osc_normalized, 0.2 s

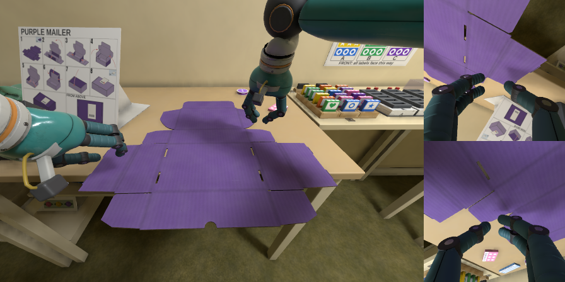R 573 -136 830, 29 -8 -95, 48 88 7, 11, tips 0 -14 145, 12 14 146, -12 14 146. L 421 213 837, 61 -4 -79, -31 91 -28, 30, tips 0 24 145, 12 -23 147, -12 -23 147. Base. Head 0 38. Camera 194 0 1042, 79 0 -62, 0 -100 0

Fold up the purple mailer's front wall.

[0.057, 0.215, -0.014, 0.092, 0.181, -0.292, 0.76, 0.000, 0.000, 0.000, 0.000, 0.000, 0.000, 0.000, 0.000, 0.000, -0.274, -0.084, -0.034, -0.371, -0.074, 0.066, 0.52, 0.000, 0.000, 0.000, 0.000, 0.000, 0.000, 0.000, 0.000, 0.000, 0.000, 0.000, 0.000, 0.000, 0.000]
